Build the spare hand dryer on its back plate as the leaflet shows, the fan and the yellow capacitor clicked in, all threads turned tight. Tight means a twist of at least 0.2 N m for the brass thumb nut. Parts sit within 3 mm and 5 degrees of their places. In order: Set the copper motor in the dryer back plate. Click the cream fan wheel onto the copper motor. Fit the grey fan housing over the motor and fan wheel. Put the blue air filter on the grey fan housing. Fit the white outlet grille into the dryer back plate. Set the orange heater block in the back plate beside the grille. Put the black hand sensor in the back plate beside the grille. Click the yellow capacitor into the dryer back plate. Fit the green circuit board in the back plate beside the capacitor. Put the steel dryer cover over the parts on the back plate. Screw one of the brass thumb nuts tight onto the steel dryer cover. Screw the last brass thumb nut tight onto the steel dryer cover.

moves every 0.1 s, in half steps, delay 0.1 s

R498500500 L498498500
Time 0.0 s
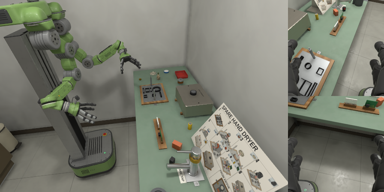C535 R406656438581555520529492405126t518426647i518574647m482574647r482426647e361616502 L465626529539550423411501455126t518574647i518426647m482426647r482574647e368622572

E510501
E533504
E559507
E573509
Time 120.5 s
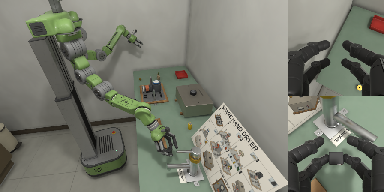C535 R520668377550578462440500420038t519473647i518527647m482518647r482482647e428618449 L481619652563571533547500411021t519518647i518482646m482482647r482518647e390616593

R500422596525488536500e541448501
R506440610524486534500
R508454619520484526500
R509464623514484518500
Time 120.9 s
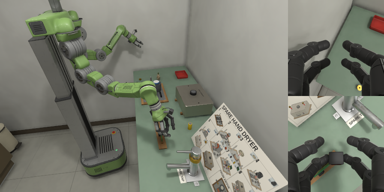C535 R520654398533592479447500415038t519473647i518527647m482518647r482482647e435609452 L482619652562571533547500411021t519518647i518482646m482482647r482518647e390616593

R508468625509484511500
R502474625507482506500
R497478628505482504500
R493482629505482504500
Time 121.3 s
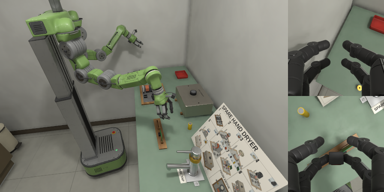C535 R521649421529595487456501410038t519473647i518527647m482518647r482482647e435608459 L482619652562571533547500411021t519518647i518482646m482482647r482518647e390616593

R487488627505480504500
R481494628505480505500
R474500628505480505500
R471502625505482505500
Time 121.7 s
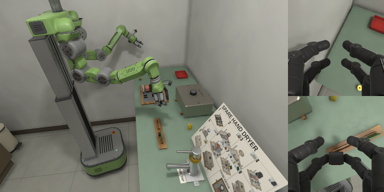C535 R518646451527596493470502405038t519473647i518527647m482518647r482482647e428609471 L482619652562571533547500411021t519518647i518482646m482482647r482518647e390616593

R465506623505482504500
R461512622505480504500e467512534
R458516621503480505500e468514533
R454518618503482505500e470512531
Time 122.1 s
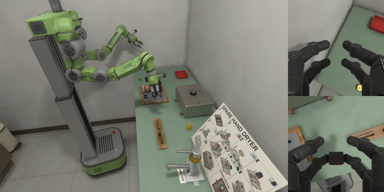C535 R511648476526597499483503401038t519473647i518527647m482518647r482482647e420611479 L481619652563571533547500411021t519518647i518482646m482482647r482518647e390616593

R452518619503482503500e465510528
R450522619504484495500e454520522
R450522619502484484500
R447528616499486468500
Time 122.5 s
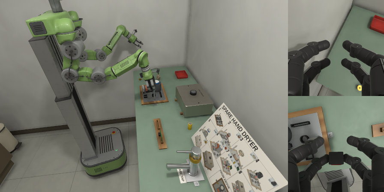C535 R501652501528596503495504400038t519473647i518527647m482518647r482482647e410615484 L482619652563571533547500411021t519518647i518482646m482482647r482518647e390617593

R448536612497488453500
R453558595498490448500
R462576575498490449500
R475584545498492462500
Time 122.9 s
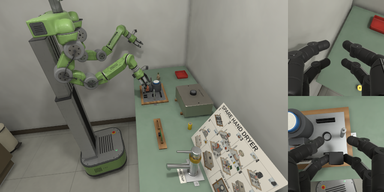C535 R492661523556583503504501400038t519473647i518527647m482518647r482482647e391626480 L481619652563571533547500411021t519518647i518482646m482482647r482518647e390617593

R487584523498494477500
R496570507501496488500
R499554502
R499530498
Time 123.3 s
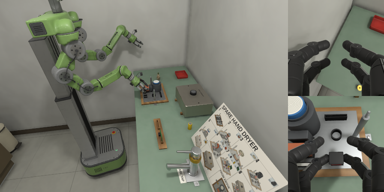C535 R490676528568573505508500400038t519473647i518527647m482518647r482482647e387631476 L482619652563571533546500411021t519518647i518482646m482482647r482518647e390617593

hold
hold
hold
hold
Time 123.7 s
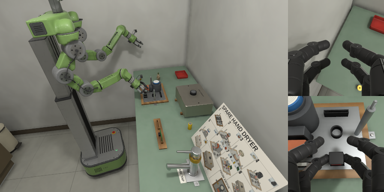C535 R490679528568573505508500400038t519473647i518527647m482518647r482482647e387631476 L481619652563571533546500411021t519518647i518482646m482482647r482518647e390617593

hold
hold
R501500498
hold
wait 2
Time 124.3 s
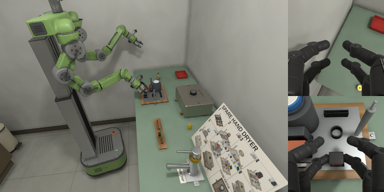C535 R491679528568573505508500400038t519473647i518527647m482518647r482482647e387631476 L481619652563571533546500411021t519518647i518482646m482482647r482518647e390617593

R497500497
R497504495500498500500
R499506496
R499508498
R499510498
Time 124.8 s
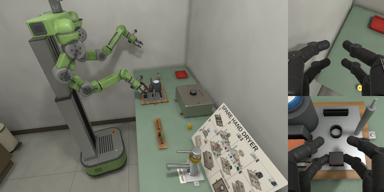C535 R491680527568573506509500400038t519473647i518527647m482518647r482482647e387631476 L481619652563571533546500411021t519518647i518482646m482482647r482518647e390617593

R499512498
R498512499
R498512499
R498510499
